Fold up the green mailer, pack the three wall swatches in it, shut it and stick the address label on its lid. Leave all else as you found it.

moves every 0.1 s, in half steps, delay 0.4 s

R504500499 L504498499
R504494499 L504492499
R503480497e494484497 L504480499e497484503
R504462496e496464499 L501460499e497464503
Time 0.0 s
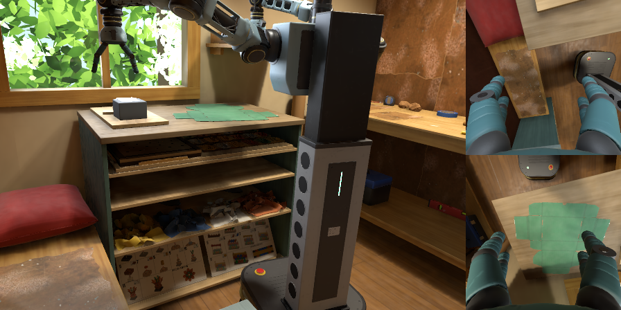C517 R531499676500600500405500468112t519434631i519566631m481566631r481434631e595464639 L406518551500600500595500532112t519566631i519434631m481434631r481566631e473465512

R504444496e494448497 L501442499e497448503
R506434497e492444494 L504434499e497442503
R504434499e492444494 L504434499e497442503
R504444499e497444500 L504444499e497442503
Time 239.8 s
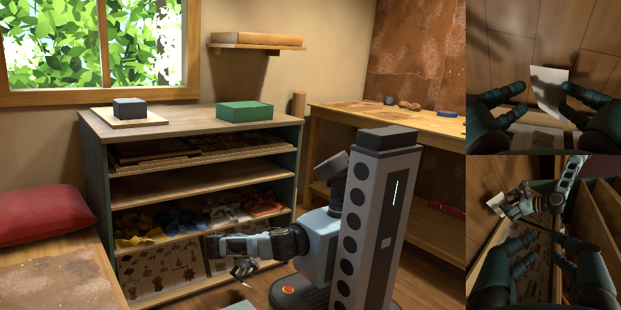C517 R584716625401514499486401500021t519482631i519519631m481519631r481481631e706672624 L528766612500600500424500435044t519530614i519470614m481470614r481530614e495683549

hold
L500494500500504500500t500501499
L503490500500508500500
L504480501500514500500
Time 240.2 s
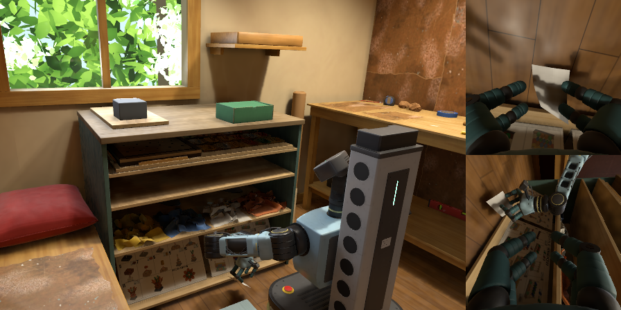C517 R584716625401514499486401500021t519482631i519519631m481519631r481481631e706672624 L528765612500600500424500435045t519531615i519470614m481470614r481530614e495682549

L506474503500520500500
L508464503500528500500
L510456504500536500500
L513446504500542500500
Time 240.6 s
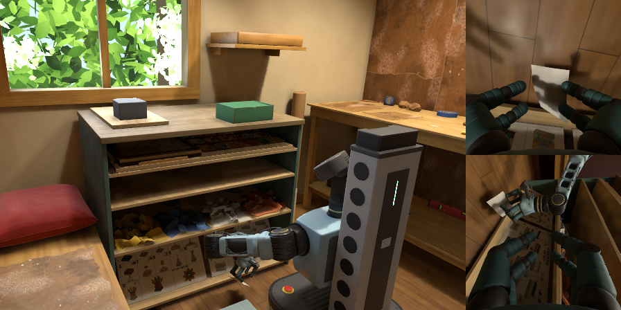C517 R584716625401514499486401500021t519482631i519519631m481519631r481481631e706672624 L528765612500600500423500436045t519530614i519470614m481470614r481530614e495682549

L514440506500548500500
L515436507500550500500
L515436507500552500500
L515434507500552500500
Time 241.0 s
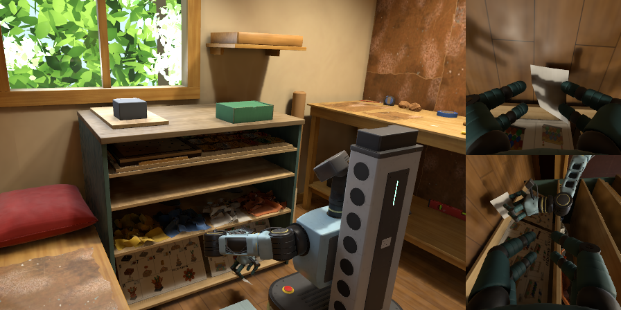C517 R584716625401514499486401500021t519482631i519519631m481519631r481481631e706672624 L529760612500600500415500447044t519530614i519470614m481470614r481530614e494680549

L515436507500554500500
L515436507500554500500
L515440507500554500500e500468511
L514442506500552500500
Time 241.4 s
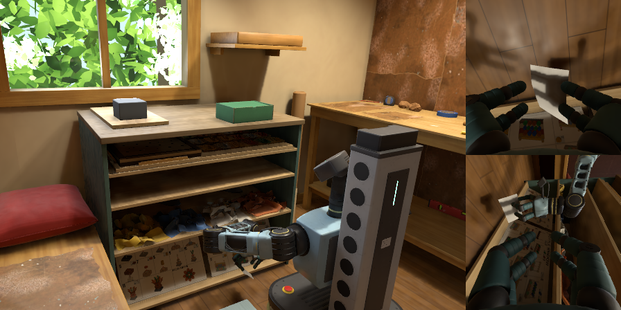C517 R584716625401514499486401500021t519482631i519519631m481519631r481481631e706672624 L531750613500600500404500472044t519530614i519470614m481470614r481530614e493676550

L514446506500554500500
L513450507500554500500
L511454509500554500500t500502500
L511458509500554500500
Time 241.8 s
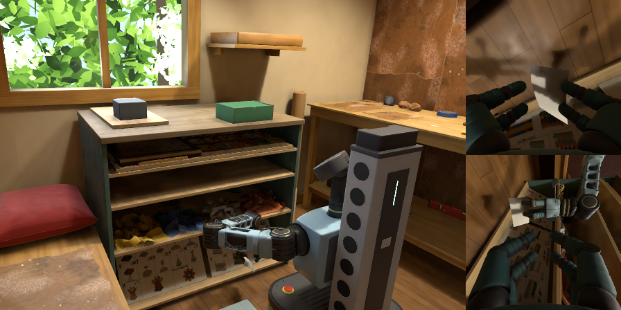C517 R584716625401514499486401500021t519482631i519519631m481519631r481481631e706672624 L534740615500600500400500501044t519530614i519470614m481470614r481530614e493671551

L511462509500554500500
L511464509500556500500
L511464509500556500500
L511462509500556500500
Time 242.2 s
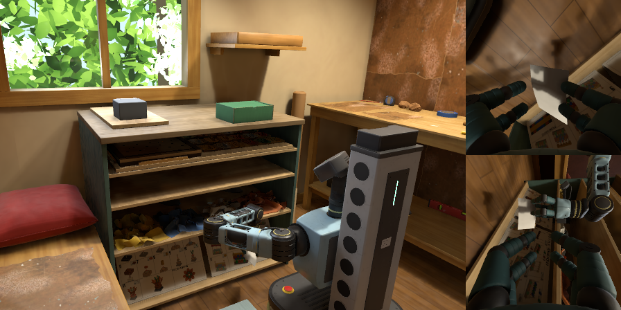C517 R584716625401514499486401500021t519482631i519519631m481519631r481481631e706672624 L536732616500600500405500531044t519530614i519470614m481470614r481530614e493667553

L510462507500556500500e507478513
L510462507500554500500
L508464509501554501500
L511464509500554500500
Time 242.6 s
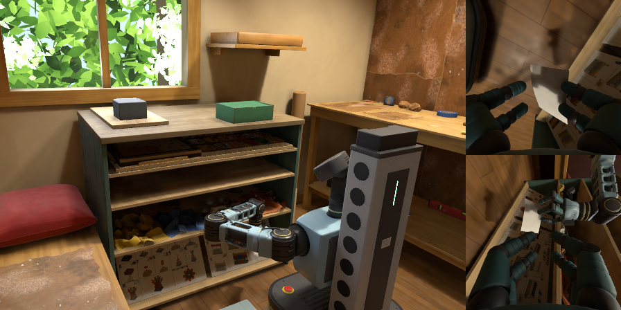C517 R584716625401514499486401500021t519482631i519519631m481519631r481481631e706672624 L538726617500600500419500558044t519530614i519470614m481470614r481530614e494665555

L511462509500556500500
L511462509500556500500
L510464507500554500500
L510466507500552500500
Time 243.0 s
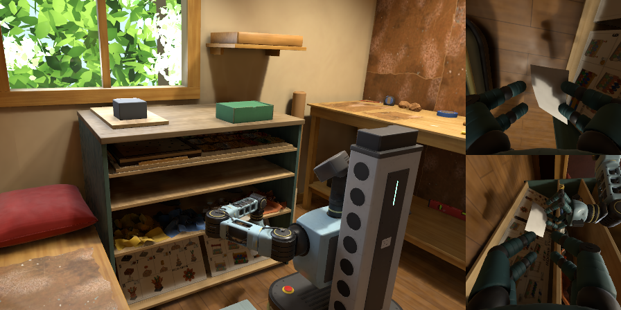C517 R584716625401514499486401500021t519482631i519519631m481519631r481481631e706672624 L539720619500600500440500580044t519530614i519470614m481470614r481530614e495662556

L510468507501548501500
L508472506503540500500
L506478506501532499500
L503484503500524500500
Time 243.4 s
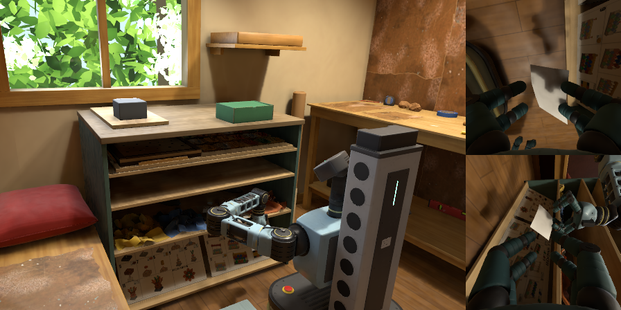C517 R584716625401514499486401500021t519482631i519519631m481519631r481481631e706672624 L541714620500600500467500594044t519530614i519470614m481470614r481530614e496660558

L501488501500518500500
hold
hold
hold
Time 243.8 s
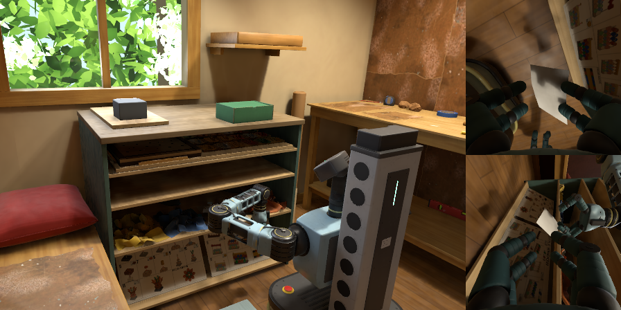C517 R584716625401514499486401500021t519482631i519519631m481519631r481481631e706672624 L542710621500600501490499600044t519530614i519470614m481470614r481530614e497658559

hold
R497500500504498504500t500498500i500501500m500501500r500499500
R493500501511496506500
R484502504521492513500
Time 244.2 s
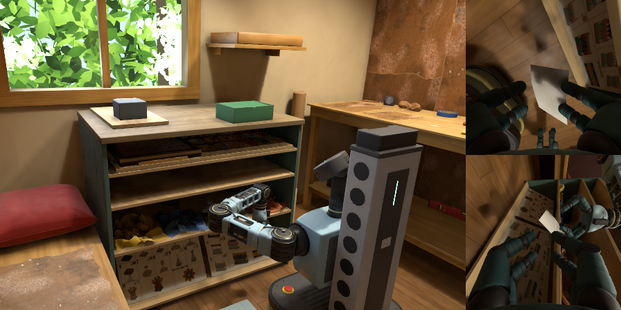C517 R584716625401514499486401500021t519482631i519519631m481519631r481481631e706672624 L543708622500600501498499600044t519530614i519470614m481470614r481530614e497658560

R477502505532490519500r500499500
R472504505542488523500
R470504507546486524500
R467504507549486527500
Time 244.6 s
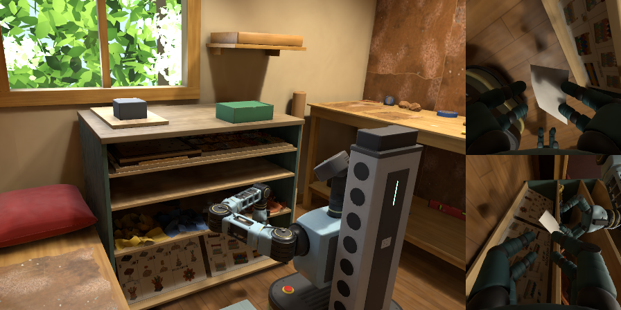C517 R584716625401513499487401498023t519480631i519519631m481519631r481481631e706673624 L543708622500600501498499600044t519530614i519470614m481470614r481530614e497658560

R466504508549486527500
R466504508549486527500e447524535
R466504508548486526500i500499500e440514539 Le501492501
R466502508546486524500t500503499i500494498m500494498r500506498e439508540
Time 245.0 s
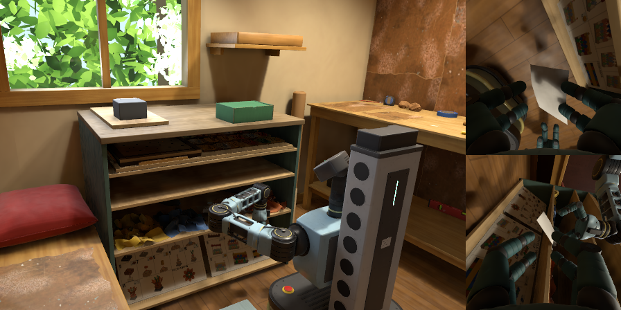C517 R580716626400502494499403478024t519480631i519520631m481520631r481480631e701677627 L543708622500600501498499600044t519530614i519470614m481470614r481530614e497658560

R465502507539488520500t500502500i500498500m500498500r500502500e442506535
R463500503528492514500t500504499i500493498m500493498r500507498
R463496497520496509500t500499501i500501501m500501501r500499501
R462494493510498504500t500503499i500494498m500494498r500505498
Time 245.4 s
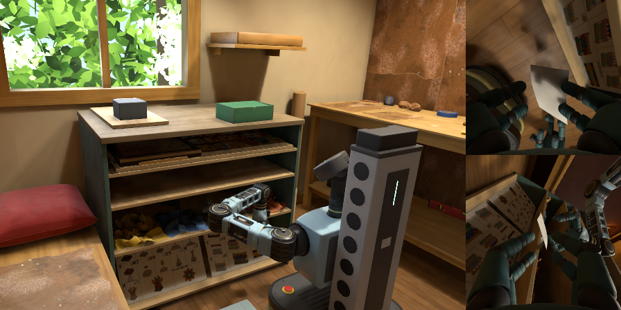C517 R574717628402490485517413453024t519480631i519520631m481520631r481480631e693682632 L543708622500600501498499600044t519530614i519470614m481470614r481530614e497657560

R460492491t500499501i500503501m500503501r500497501
R462494490 Lt500502501
R465494490
R473494493
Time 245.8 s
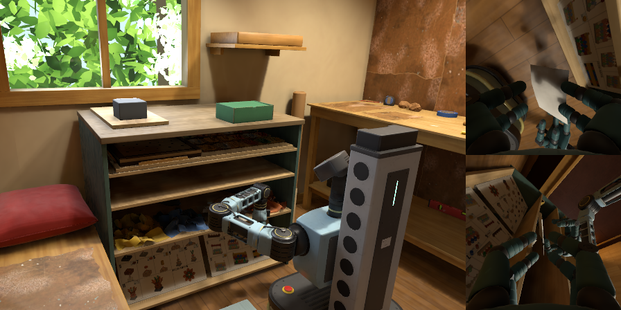C517 R569717628404483477528425439016t519482630i519515630m481515630r481485630e685684637 L542708622500600501498499600044t519530614i519470614m481470614r481530614e497657560

R480494494 Lt500501500
hold
R494498497 Lt500500499
hold
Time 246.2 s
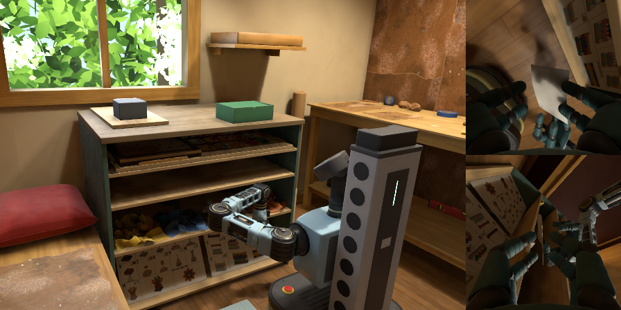C517 R562716627404483476529427438019t519482631i519517631m481517631r481483631e680686638 L542708622500600501498499600045t519531615i519470614m481470614r481530614e497657560

hold
hold
hold
Rt500505500i500495500m500495500r500504500
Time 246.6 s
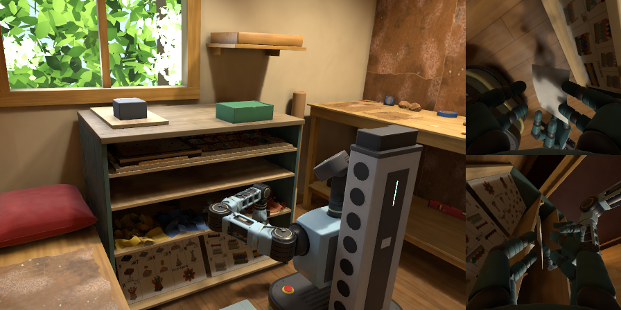C517 R560715626404483476528427438020t519482631i519517631m481518631r481482631e679686639 L542708622500600501498499600045t519531615i519470614m481470614r481530614e497657560

hold
Rt500506500i500495500r500504500
Rt500506500i500495500m500495500r500504500
Rt500506500i500495500m500495500r500504500
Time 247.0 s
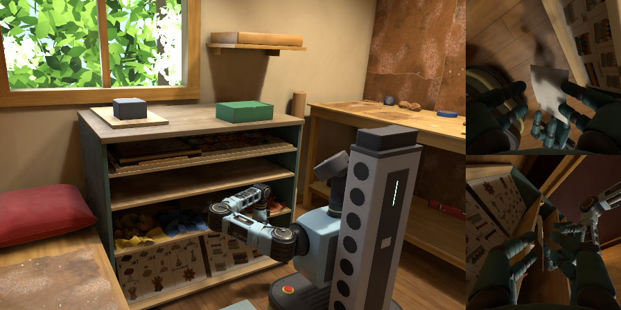C517 R560715626404483476528427438020t519482631i519517631m481518631r481482631e679686639 L542708622500600501498499600044t519530614i519470614m481470614r481530614e497657560

Rt500506500i500495500r500504500
Rt500506500i500495500m500495500r500504500
Ri500495500m500495500r500504500
Rt500501500m500495500r500504500
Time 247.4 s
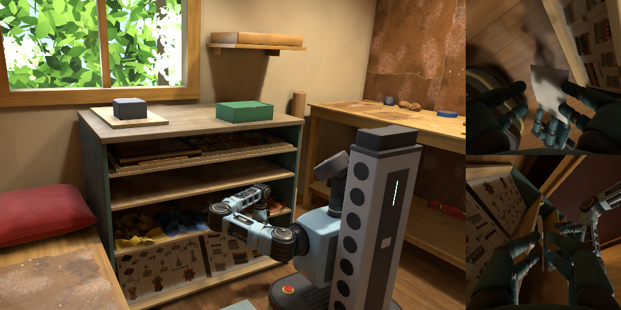C517 R560715626404483476528427438006t519489631i519512631m481512631r481487631e679686639 L542708622500600501498499600044t519530614i519470614m481470614r481530614e497657560

Rr500504500
Rt500505498i500495498m500497499r500503499
Rt500512495i500487493m500488494r500512494
Rt500517491i500479488m500480488r500520489
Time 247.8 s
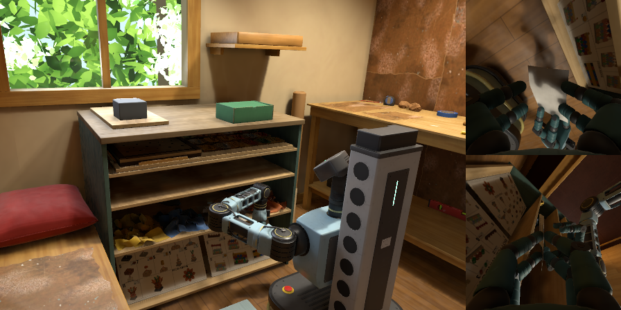C517 R560715626404483476528427438000t519494632i519508632m481507631r481491631e679686639 L542708622500600501498499600044t519530614i519470614m481470614r481530614e497657560

Rt500517490i500475485m500477486r500522487
hold
Rt500516491m500479487 L501496501
L501494504
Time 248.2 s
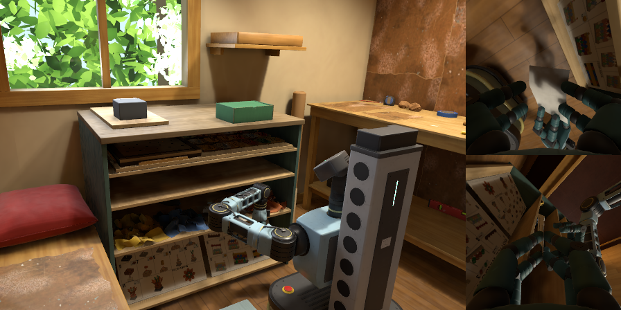C517 R560715626404483476528427438000t519495632i519507632m481505631r481493631e679686639 L542708622500600501498499600044t519530614i519470614m481470614r481530614e497657560

L500492508
L500488511t500501500
L498486513t500501500
L498484516t500501500
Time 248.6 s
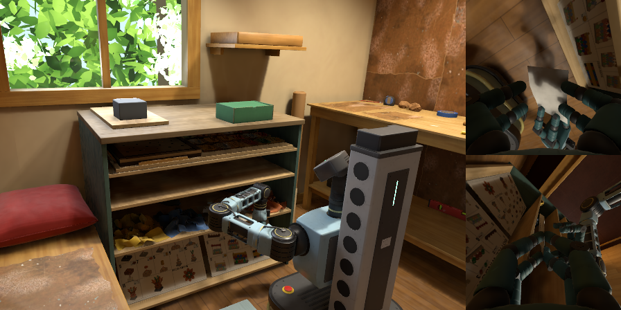C517 R560715626404483476528427438000t519496631i519507631m481504630r481493630e679686639 L543708622500600501498499600044t519530614i519470614m481470614r481530614e497657560

L498480516t500500501
L498476518t500500501
L498474516t500499500
L500478514t500500499
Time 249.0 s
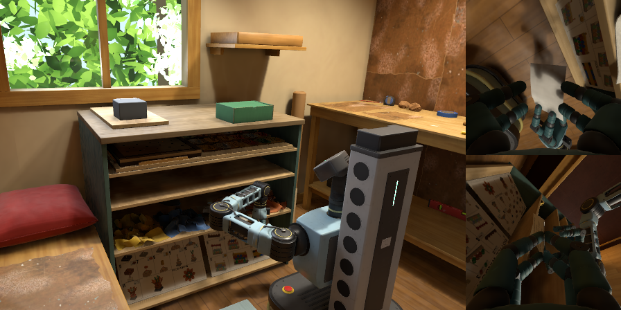C517 R560715626404483476528427438000t519496631i519506631m481504630r481493630e679686639 L542706624500600500498500600044t519530614i519470614m481470614r481530614e498656561

L500486508
hold
hold
hold
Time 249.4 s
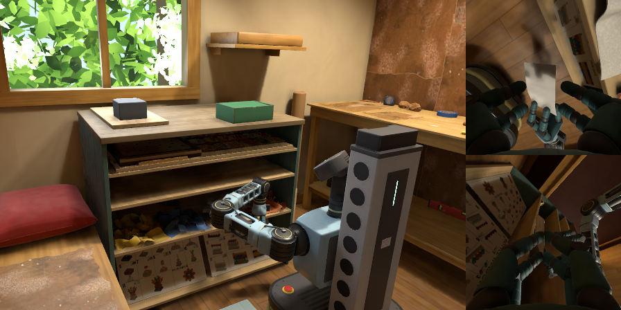C517 R560715626404483476528427438000t519496631i519506631m481504630r481493630e679686639 L542703626500600500498500600044t519530615i519470614m481470614r481530614e500655563

L497494494
L494490486500498500500
L487484473500492500500
Rt500515492 L482480462500480500500
L468480450500460500500
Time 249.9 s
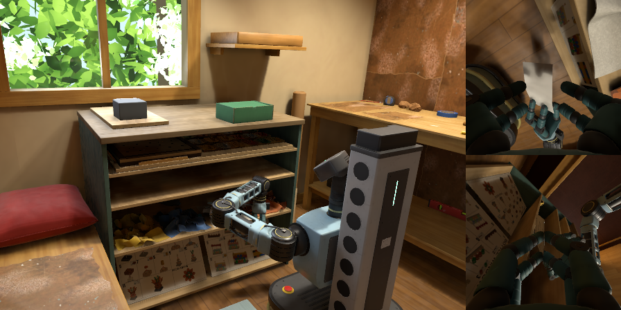C517 R560715626404483476528427438000t519496631i519506631m481504630r481493630e679686639 L542702627500600501498499600044t519530614i519470614m481470614r481530614e500654563

R500498500503500500500 L455482443500438500500
R501500499510502499500 L444488437499420499500e460490430
R501500499523504500500 L438492434499406499500e461494426
R504498496542508500500 L438498434497400500500e464494423
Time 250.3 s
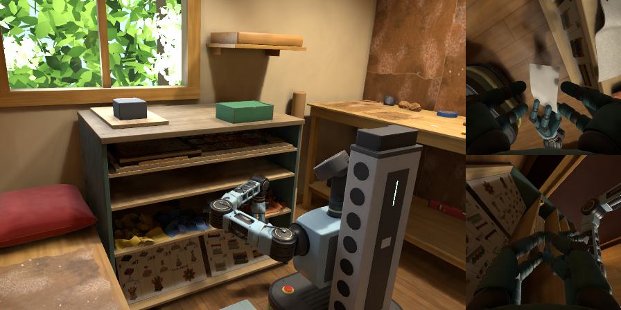C517 R560715626404483476528427438000t519496631i519506631m481504630r481493630e679686639 L540699623500600501492499600044t519530614i519470614m481470614r481530614e498653561

R504498496561510502500 L437504436497396500500
R506498494576514501500 L440514439497396500500
R507498493585516501500 L443524439497396500500
R507498493589516502500 L445532442499398501500
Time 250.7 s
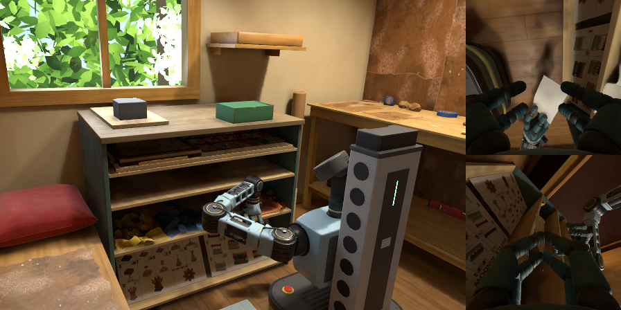C517 R560715626404485476528431433000t519496631i519506631m481504630r481493630e679686639 L532698613500600501451499587044t519530614i519470614m481470614r481530614e492652550

R509498494592516502500 L448538444500398500500
R507498493592516502500 L450540446500396500500
R507498493593516501500 L451540444499396499500
R509500492592514499500 L452538446497400500500e494510431
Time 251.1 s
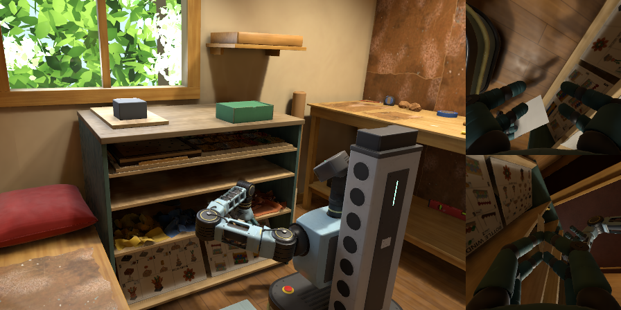C517 R561715625402493479522464409000t519496631i519506631m481504630r481493630e683686637 L522700604500600500412500547044t519530614i519470614m481470614r481530614e487653538

R509500494593512498500 L455536449497408500500
R509502494593506495500 L464530460499424501500
R509504494593504492500 L473522470500444500500
R507504493592500491500 L483512483500466500500
